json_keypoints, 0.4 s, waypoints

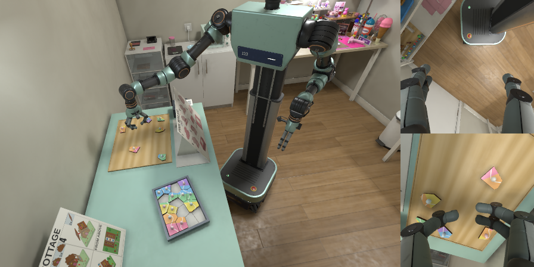R 560 -519 125, 0 0 -100, 94 -33 0, 26, tips 0 -22 129, 12 21 131, -12 21 131. L 172 240 86, 0 -3 -100, -100 7 0, 126, tips 0 75 145, 12 -74 147, -12 -74 147. Base. Camera 1084 347 930, -57 -44 -69, -57 82 -5
{"right": {"points": [559.9, -519.5, 245.4, 538.7, -511.4, 125.3, 582.2, -526.8, 125.4], "thumb": [0.0, -22.3, 129.4], "index": [11.5, 21.3, 131.2], "middle": [-11.5, 20.6, 130.8]}, "left": {"points": [172.6, 243.6, 205.7, 99.2, 245.0, 85.9, 245.0, 235.2, 85.6], "thumb": [0.0, 75.1, 145.4], "index": [11.5, -74.1, 146.5], "middle": [-11.5, -74.1, 146.5]}, "base": [0.0, 0.0, 0.000]}

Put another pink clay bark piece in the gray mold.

{"right": {"points": [560.9, -516.5, 246.3, 539.7, -509.0, 126.2, 583.0, -524.3, 126.4], "thumb": [0.0, -22.7, 129.5], "index": [11.5, 20.8, 131.1], "middle": [-11.5, 20.7, 130.7]}, "left": {"points": [173.3, 246.0, 204.9, 99.8, 247.0, 85.1, 245.6, 237.1, 84.8]}, "base": [-10.9, -29.4, -0.027]}
